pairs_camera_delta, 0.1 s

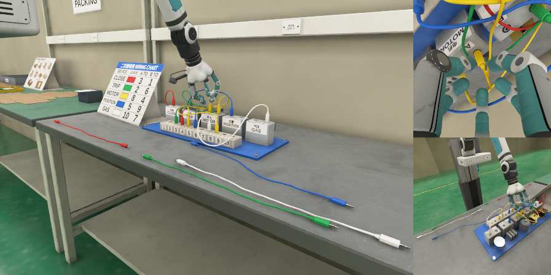R 3 -159 1046, 32 73 61, 62 -65 45, 36, tips 0 -27 147, 25 -8 146, 15 21 147, -15 21 147, -25 -8 146. Camera 302, 2 -96 -29

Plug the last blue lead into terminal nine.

position x=-17 y=-17 z=-32 rotation rx=-4.7 ry=-1.7 rz=+1.9 grip=+2 thumb thumb_x=+0 thumb_y=-1 thumb_z=+0 index index_x=+1 index_y=-1 index_z=+0 middle middle_x=+0 middle_y=+1 middle_z=+0 ring ring_x=-1 ring_y=+1 ring_z=+0 little little_x=-1 little_y=-1 little_z=+0
